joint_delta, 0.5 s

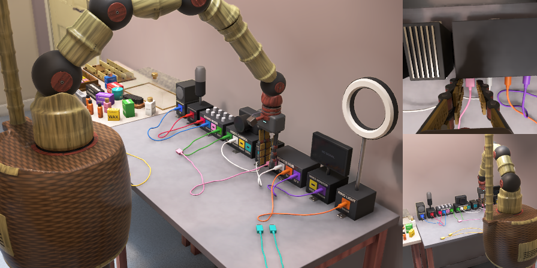R joints 13 44 31 67 0 38 -10, 688 -155 856, 0 0 -100, -6 -100 0, 27. Torso joints 328. Base. Camera -467 -1245 1697, 56 71 -43, 78 -62 0

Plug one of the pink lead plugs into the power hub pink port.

R501501500499500499499498 B500500500
